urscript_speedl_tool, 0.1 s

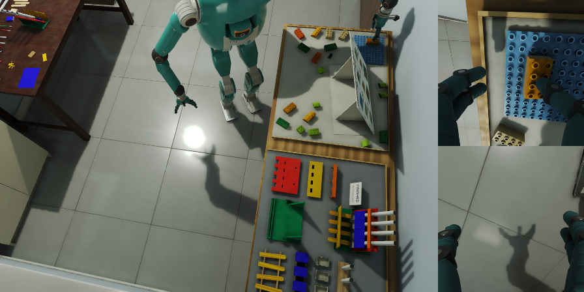R -436 1965 1175, 0 100 0, 95 1 32, 126, tips 0 -75 146, 12 74 147, -12 74 147. L 711 1468 1299, 3 100 8, -19 9 -98, 64, tips 0 41 145, 12 -40 147, -12 -40 146. Base. Camera 2304, -9 91 41, 99 10 0

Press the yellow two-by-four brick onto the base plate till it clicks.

speedl(in_tool([0.000, 0.000, 0.000, 0.00, 0.00, 0.00]), a=5) # right
rq_move(0) # right
set_thumb([0.000, 0.000, 0.000]) # right
set_index([0.000, 0.000, 0.000]) # right
set_middle([0.000, 0.000, 0.000]) # right
speedl(in_tool([0.000, 0.009, 0.041, 0.00, 0.00, 0.00]), a=5) # left
rq_move(126) # left
set_thumb([0.000, 0.000, 0.000]) # left
set_index([0.000, 0.000, 0.000]) # left
set_middle([0.000, 0.000, 0.000]) # left
set_base([0.000, 0.000, 0.00])
